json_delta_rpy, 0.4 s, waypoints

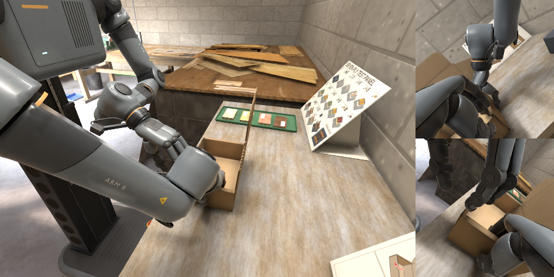R 530 -106 27, -1 0 -100, 7 100 0, 5, tips 17 37 122, 24 58 123, 6 59 123, -14 65 120. L 435 -101 111, 27 -4 -96, -95 16 -27, 30, tips 16 -24 123, 26 -70 125, 6 -70 125, -15 -70 121. Base. Camera 633 -460 454, -22 82 -53, 96 26 0

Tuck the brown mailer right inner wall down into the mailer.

{"right": {"position": {"x": 0.0, "y": 0.1, "z": -0.1}, "grip": 0.01, "thumb": {"thumb_x": 1.1, "thumb_y": 9.3, "thumb_z": -3.1}, "index": {"index_x": -1.0, "index_y": -7.7, "index_z": -3.0}, "middle": {"middle_x": 0.0, "middle_y": -4.6, "middle_z": -1.9}, "ring": {"ring_x": -0.1, "ring_y": 0.4, "ring_z": 0.0}}, "left": {"position": {"x": 0.0, "y": -7.9, "z": -3.1}, "rotation": {"roll": -0.5, "pitch": -0.2, "yaw": 2.4}, "thumb": {"thumb_x": 0.1, "thumb_y": 0.1, "thumb_z": 0.0}, "index": {"index_x": -0.1, "index_y": -0.1, "index_z": 0.0}, "middle": {"middle_x": 0.0, "middle_y": 0.2, "middle_z": -0.1}, "ring": {"ring_x": 0.2, "ring_y": -0.1, "ring_z": 0.0}}, "base": {"forward": 0.3, "left": 0.0, "turn_left": -0.1}}
